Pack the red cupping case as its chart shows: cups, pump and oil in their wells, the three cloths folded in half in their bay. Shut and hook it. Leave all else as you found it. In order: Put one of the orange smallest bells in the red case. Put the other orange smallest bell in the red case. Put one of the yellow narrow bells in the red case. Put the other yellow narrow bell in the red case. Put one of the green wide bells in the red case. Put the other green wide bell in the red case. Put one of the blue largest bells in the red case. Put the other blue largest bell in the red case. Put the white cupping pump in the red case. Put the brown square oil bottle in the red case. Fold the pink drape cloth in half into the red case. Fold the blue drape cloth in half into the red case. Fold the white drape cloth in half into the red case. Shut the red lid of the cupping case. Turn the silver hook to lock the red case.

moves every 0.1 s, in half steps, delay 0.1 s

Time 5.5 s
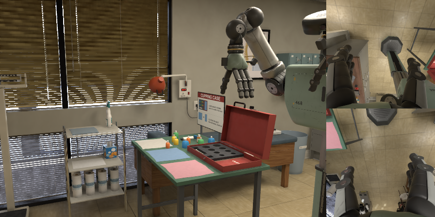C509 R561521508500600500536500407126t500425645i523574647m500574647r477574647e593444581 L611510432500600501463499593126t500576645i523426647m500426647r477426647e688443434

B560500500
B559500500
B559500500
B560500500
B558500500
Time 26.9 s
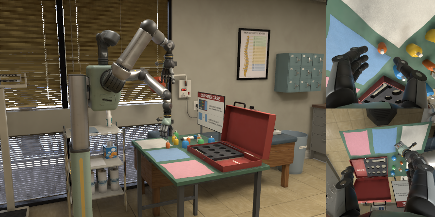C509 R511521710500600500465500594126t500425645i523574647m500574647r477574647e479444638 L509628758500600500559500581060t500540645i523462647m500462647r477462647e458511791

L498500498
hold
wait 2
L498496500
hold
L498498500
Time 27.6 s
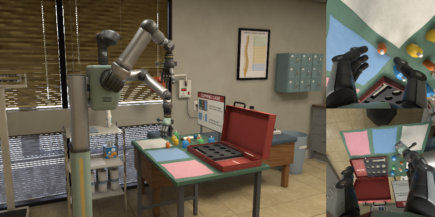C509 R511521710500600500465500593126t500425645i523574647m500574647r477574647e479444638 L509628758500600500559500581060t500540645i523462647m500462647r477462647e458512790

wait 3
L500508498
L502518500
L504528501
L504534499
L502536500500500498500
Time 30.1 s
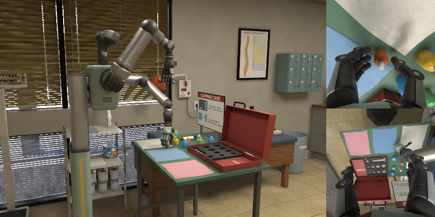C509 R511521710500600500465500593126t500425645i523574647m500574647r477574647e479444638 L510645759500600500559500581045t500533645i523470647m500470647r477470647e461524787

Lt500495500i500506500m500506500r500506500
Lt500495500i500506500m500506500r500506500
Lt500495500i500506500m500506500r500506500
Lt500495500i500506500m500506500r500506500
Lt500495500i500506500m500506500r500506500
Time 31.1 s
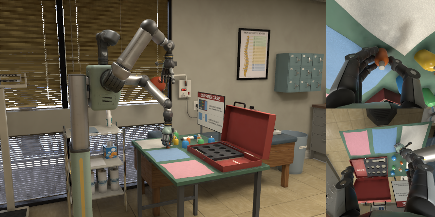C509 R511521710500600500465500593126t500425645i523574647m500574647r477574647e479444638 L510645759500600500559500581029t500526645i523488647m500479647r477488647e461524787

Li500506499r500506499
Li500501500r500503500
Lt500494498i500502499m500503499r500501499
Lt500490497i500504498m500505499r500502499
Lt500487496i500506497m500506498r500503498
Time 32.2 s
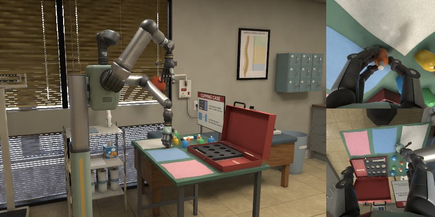C509 R511521710500600500465500593126t500425645i523574647m500574647r477574647e479444638 L510645759500600500559500581026t500524644i523490647m500480647r477495645e461524787

L498474500
L500456498
L500446498
L498436498502502500500
L498434498
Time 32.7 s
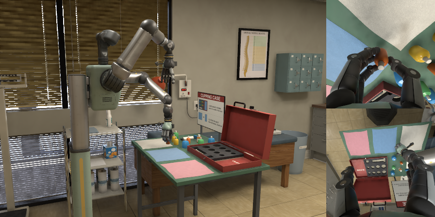C509 R511521710500600500465500593126t500425645i523574647m500574647r477574647e479444638 L510633759501600500559499581026t500524644i523490647m500480647r477495645e459516790

L498436500500500502500
L498442500
L498456498
L500470498
L500484498
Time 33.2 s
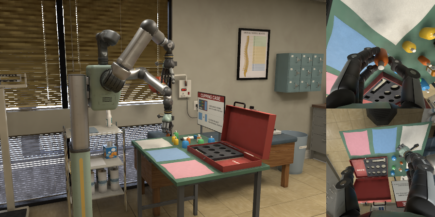C509 R511521710500600500465500593126t500425645i523574647m500574647r477574647e479444638 L510620759500600500559500581026t500524644i523490647m500480647r477495645e457509792

hold
hold
hold
B502500497
B508500489
B517501477
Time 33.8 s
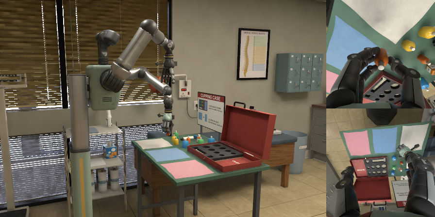C509 R511520709500600500466500594126t500425645i523574647m500574647r477574647e480444637 L512619758500600500560500580026t500524644i523490647m500480647r477495645e460508792

B526501465
B533500455
B540500446
B545500439
B548500435
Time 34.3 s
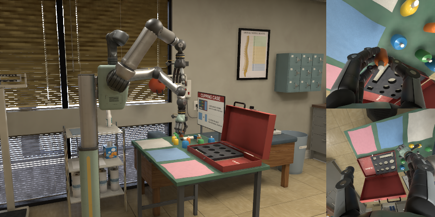C509 R531521696500600500481500598126t500425645i523574647m500574647r477574647e487444632 L539619744500600500572500569026t500524644i523490647m500480647r477495645e487508786

B548499433
B548499433
B547499436
B543500441
B537500449
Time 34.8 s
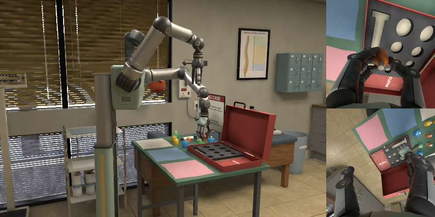C509 R558521666500600500508500600126t500425645i523574647m500574647r477574647e498444614 L579619710500600500588500548026t500524644i523490647m500480647r477495645e544508763

B531500457
B523501468
B515501479
hold
hold
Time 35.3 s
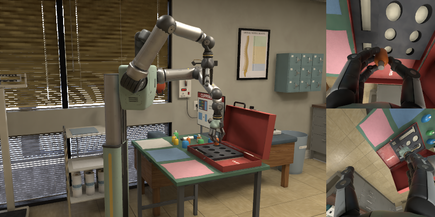C509 R566521652500600500518500598126t500425645i523574647m500574647r477574647e501444607 L591619694500600501593500538026t500524644i523490647m500480647r477495645e563507750

hold
hold
hold
hold
R500500498 L508502500
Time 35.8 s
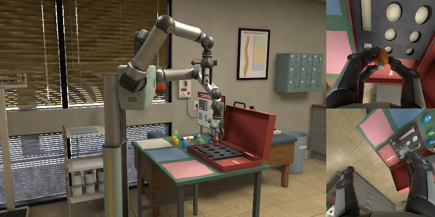C509 R566521653500600500518500598126t500425645i523574647m500574647r477574647e501444608 L591619695500600500593500538026t500524644i523490647m500480647r477495645e563508750

L517506504
L528510508
L539516510
L550522512
L558526514
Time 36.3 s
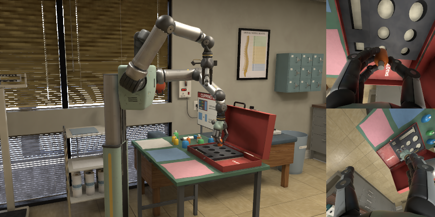C509 R566521653500600500518500598126t500425645i523574647m500574647r477574647e501444607 L601623697500600500593500538026t500524644i523490647m500480647r477495645e563511747

L562526513
L562524513e502544463
L554524513
L543526511
L534524507
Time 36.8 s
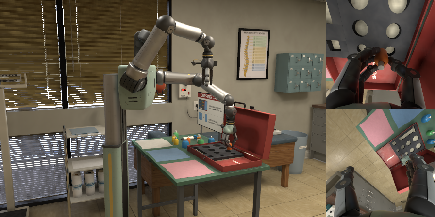C509 R566521653500600500518500598126t500425645i523574647m500574647r477574647e501444607 L617631700500600500593500538026t500524644i523490647m500480647r477495645e563521738

L526524507e495548460
L517522504t500494499i500506497m500506498
L510516506
L502506502
L498500500
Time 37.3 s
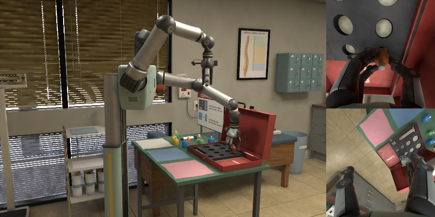C509 R566521653500600500518500598126t500425645i523574647m500574647r477574647e501444607 L622636701500600500593500538026t500525645i523491646m500481646r477495645e562529732

hold
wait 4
L495496503
hold
hold
hold
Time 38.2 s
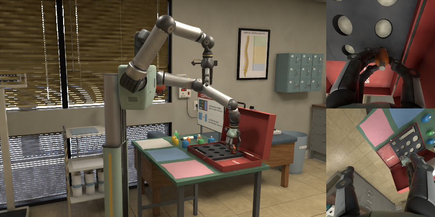C509 R566521653500600500518500598126t500425645i523574647m500574647r477574647e501444607 L622636702500600500593500538026t500525645i523491646m500481646r477495645e562529733

L496500499
L498504498
L498506498
L496506499
L494508499
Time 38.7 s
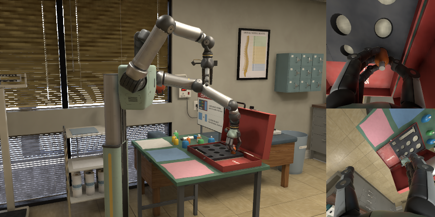C509 R566521653500600500518500598126t500425645i523574647m500574647r477574647e501444607 L622638701500600500593500538026t500525645i523491646m500481646r477495645e562530731

L494512501
L496514501
L496512501
L496508501500500500500i500504498
L496506501
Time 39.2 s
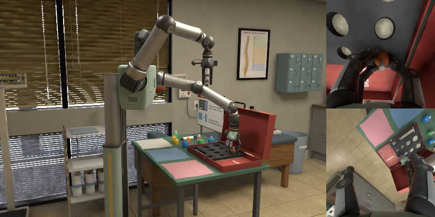C509 R566521653500600500518500598126t500425645i523574647m500574647r477574647e501444607 L622641701500600500592500538026t500524645i523490646m500481646r477495645e561533729

Lt500492498i500506498m500507498r500501500
Lt500491498r500502500
Lt500490497i500507498m500508498
hold
Lt500493498i500505498m500506498
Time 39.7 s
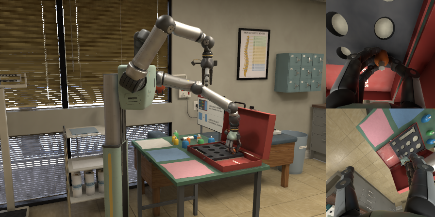C509 R566521653500600500518500598126t500425645i523574647m500574647r477574647e502444607 L622641701500600500592500538026t500524645i523490646m500480646r477496645e561533729

Lt500498500i500502500m500502500
Lt500501500i500499500m500499500r500499500
Lr500498500
Lt500501500i500498500m500499500
Lt500502500m500498500r500497500
Lt500504500i500496500m500496500r500496500
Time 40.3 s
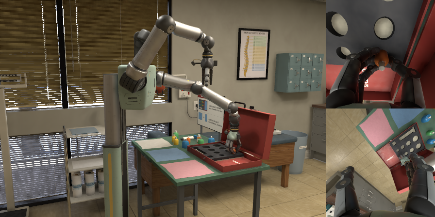C509 R566521653500600500518500598126t500425645i523574647m500574647r477574647e502444607 L622641701500600500592500538028t500525645i523489646m500480646r477495645e561533729

Lt500508500i500489500m500491500r500490501
Lt500513500i500485500m500486500r500483501
Lt500518500i500476500m500482501r500478501
Lt500518500i500476500m500482501r500482501
Lt500510500i500478499m500485501r500483501
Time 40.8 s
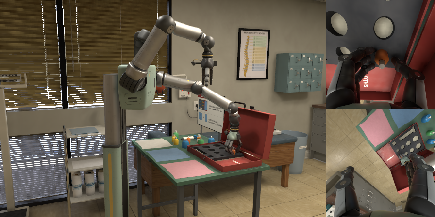C509 R566521653500600500518500598126t500425645i523574647m500574647r477574647e502444607 L623641701500600500592500538053t500538645i523473646m500467646r477477646e561533729

Lt500499500i500485499r500486500
Lt500494500i500498500r500488500
Lt500493501i500508502m500496501r500491501
Lt500494500i500510501m500497501r500495501
Lt500495500i500508501m500498501r500498501
